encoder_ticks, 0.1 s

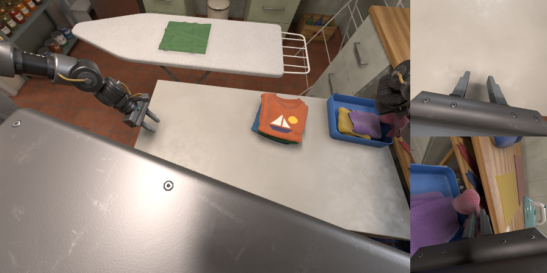R joints 74 18 -96 18 -53 -42 -109, 727 -541 915, 26 -73 -64, 11 -63 77, 8. L joints 78 71 -122 113 -29 3 42, 370 347 844, 8 -50 -86, -99 -16 0, 39. Torso joints 805. Base. Camera 108 22 1479, 41 16 -90, 36 -93 0
2894,2258,957,2254,1446,1572,811,8,2932,2852,665,3333,1715,2079,2531,39,805,0,0,2048

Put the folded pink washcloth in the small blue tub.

2895,2260,963,2303,1408,1539,861,5,2933,2853,665,3334,1714,2079,2531,39,804,0,0,2048
